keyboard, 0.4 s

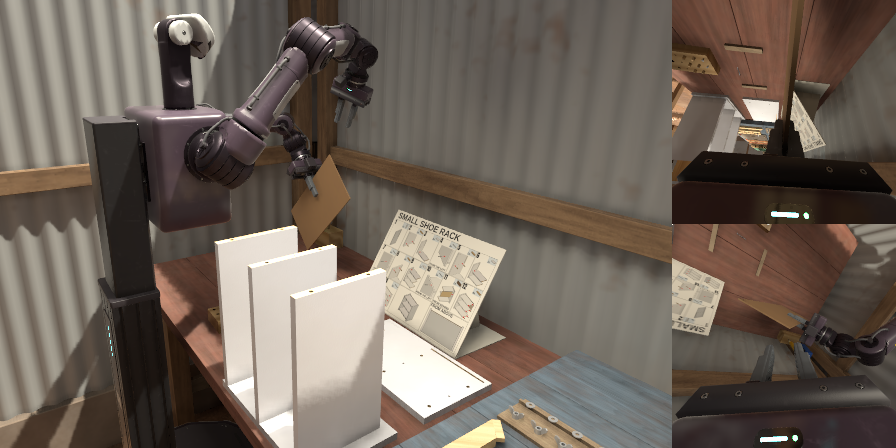R 23 168 1513, -24 91 33, -86 -36 36, 28. L -61 420 1625, 39 71 -58, 82 1 57, 4. Base. Camera 711, 0 31 95, 100 -1 0

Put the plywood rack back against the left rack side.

R> a39 f9 s19 i7 q23 l9 L> a4 r3 s24 k6 l4 x3
